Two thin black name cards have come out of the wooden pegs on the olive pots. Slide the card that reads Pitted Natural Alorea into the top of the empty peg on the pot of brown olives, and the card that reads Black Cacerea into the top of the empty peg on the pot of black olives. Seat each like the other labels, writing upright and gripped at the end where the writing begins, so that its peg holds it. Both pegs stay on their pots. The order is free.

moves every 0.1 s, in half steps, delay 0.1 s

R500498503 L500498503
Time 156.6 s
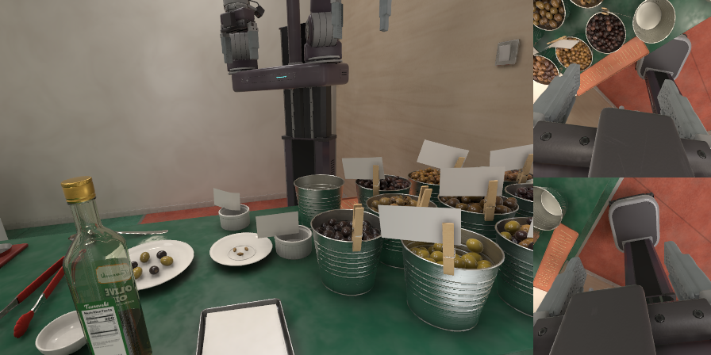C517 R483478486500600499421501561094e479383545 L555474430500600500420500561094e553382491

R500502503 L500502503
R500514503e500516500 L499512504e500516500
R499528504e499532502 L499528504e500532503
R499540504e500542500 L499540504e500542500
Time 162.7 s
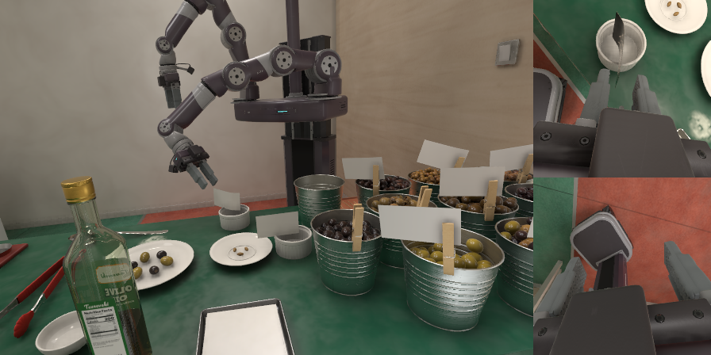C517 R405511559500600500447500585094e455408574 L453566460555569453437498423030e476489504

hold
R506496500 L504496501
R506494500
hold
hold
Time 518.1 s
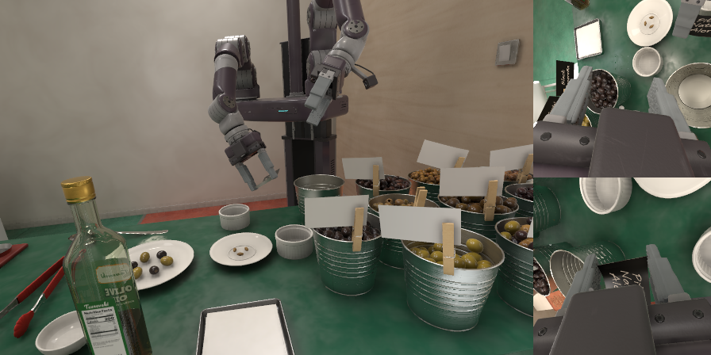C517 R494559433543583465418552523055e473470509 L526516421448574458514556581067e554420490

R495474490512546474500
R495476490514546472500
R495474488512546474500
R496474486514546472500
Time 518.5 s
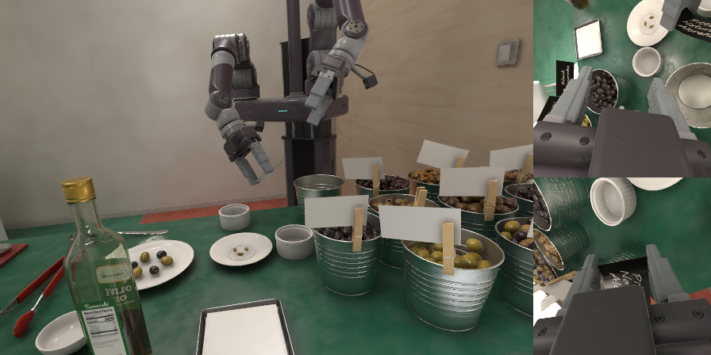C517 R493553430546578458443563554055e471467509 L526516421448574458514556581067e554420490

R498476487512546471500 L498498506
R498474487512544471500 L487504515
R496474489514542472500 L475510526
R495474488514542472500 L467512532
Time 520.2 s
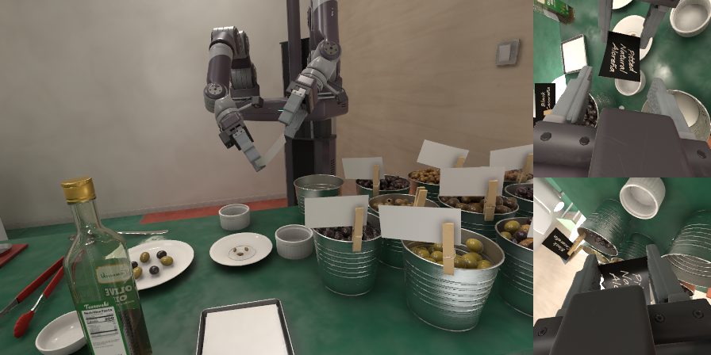C517 R492543424545568443515557581055e471461511 L511526432447574459516556581067e547424492

L482524487
L482524490
L481524491
L484520491
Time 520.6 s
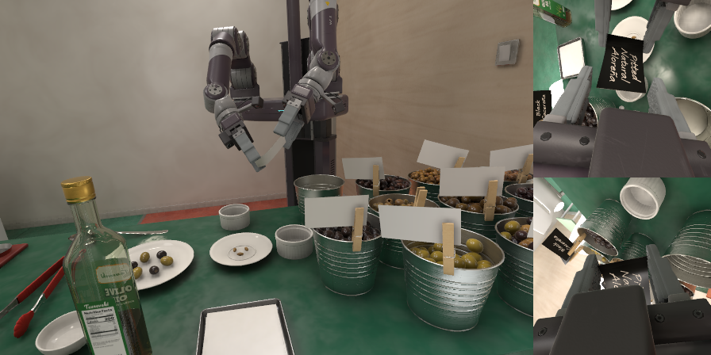C517 R492543423545568443515557581055e471461511 L508532428446574460517556581067e545429487

L491512495
hold
hold
L499496504
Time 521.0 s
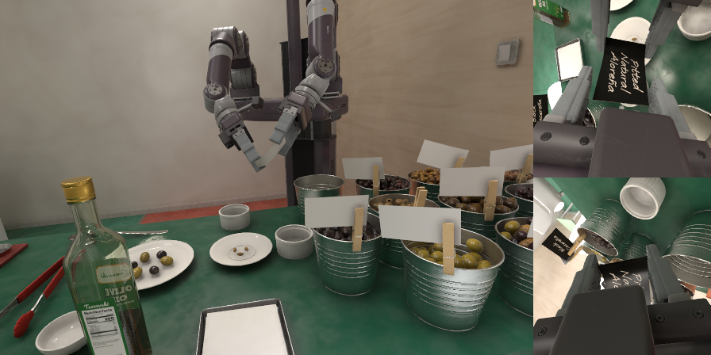C517 R491543423545569443515557581055e471461511 L505535426447574460517556581067e543432484

hold
R500498503
L500498503500500500497
L500498503500500500496
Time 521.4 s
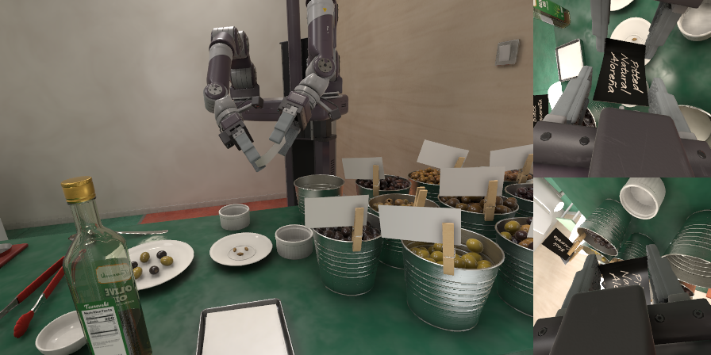C517 R492543423545569443515557581055e471461511 L505535427447574460517556581067e543432484

L500498503500500500497
hold
L500498503500500500497
hold
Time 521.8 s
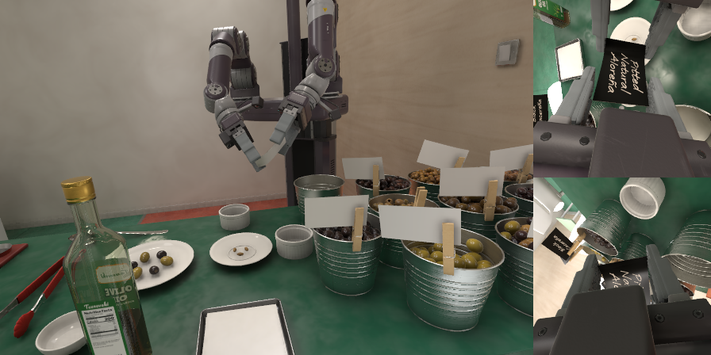C517 R492543423545569443515557581055e471461511 L505535427447574460517556581058e543432484

L500498503500500500497
hold
L499496502499500502497
hold
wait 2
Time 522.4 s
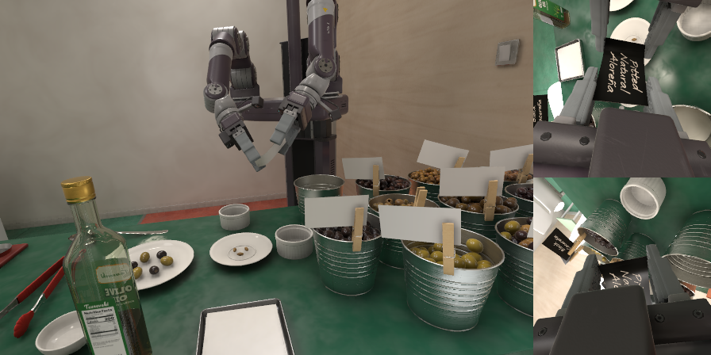C517 R492543423545568443515557581055e471461511 L505535427446574460517556581056e544432484

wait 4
R500498503500500500519
hold
R500498503
hold
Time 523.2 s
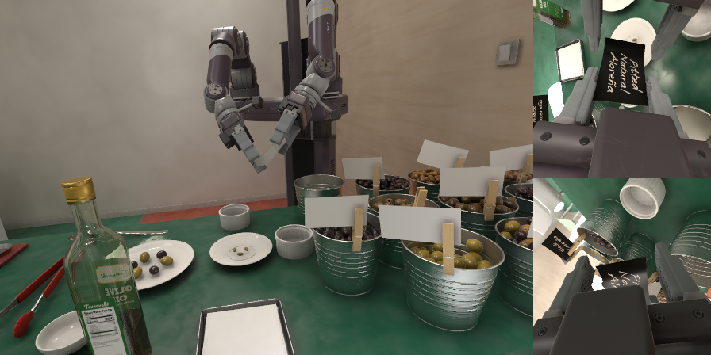C517 R492543423545569443515557581074e471461511 L505535426446574460517556581056e544432484

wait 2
R498494506
R490482515
R479470530
R469464542500498500500
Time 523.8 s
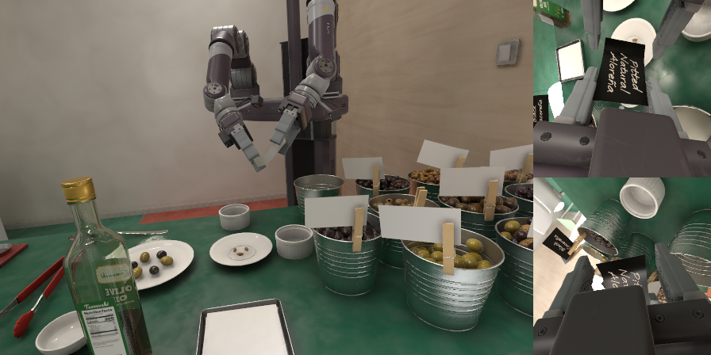C517 R491542424545569443515557581074e470459512 L505535426446574460517557581056e544432484

R459466552500494500500
R448472566500492500500
R438480576501490498500
R436484582503486500500
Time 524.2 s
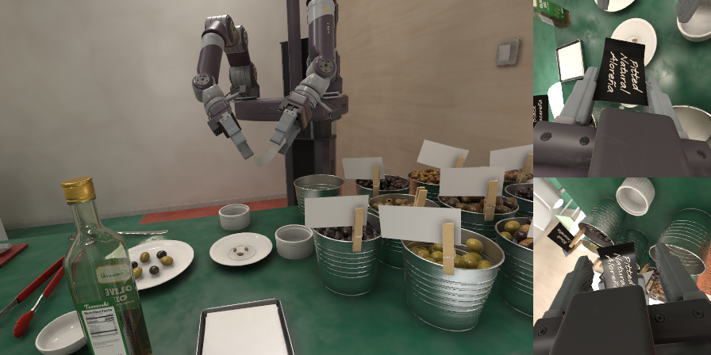C517 R482535435547568444512558581074e465450519 L505535426446574460517557581056e544432484

R433484585502486501500 L500498503
R432486587500486500500
R433486588501486498500
R433484585501486498500
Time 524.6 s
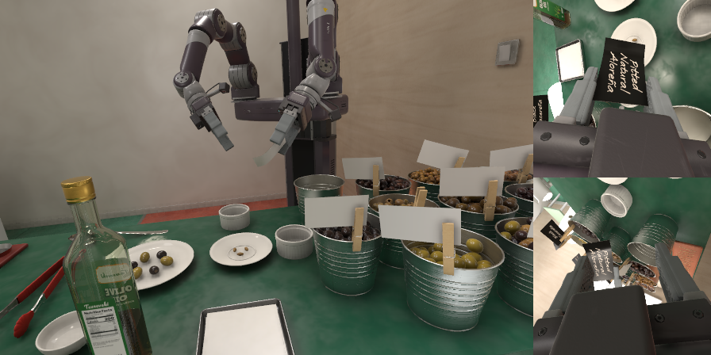C517 R468532453551569448505558581074e456443528 L505535426446574460517557581056e544432484

R435484584501488498500
R444488573502488501500
R452490561502490501500
R458490551500492500500
